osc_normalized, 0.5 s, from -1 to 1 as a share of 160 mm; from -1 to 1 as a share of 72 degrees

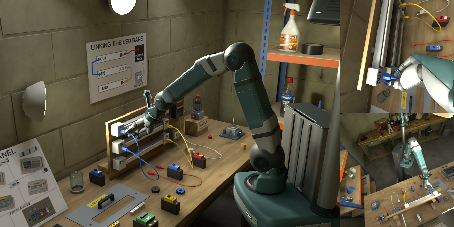R 490 -397 234, 89 -18 -43, -46 -46 -76, 7, tips 15 31 125, 16 63 126, 6 43 74. Base. Camera 581 1018 822, -17 -93 -33, -98 18 0

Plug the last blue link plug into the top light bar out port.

[-0.001, -0.006, 0.006, 0.000, 0.000, 0.000, 0.86, 0.000, 0.000, 0.000, 0.000, 0.000, 0.000, 0.000, 0.000, 0.000, 0.000, 0.000, 0.000]
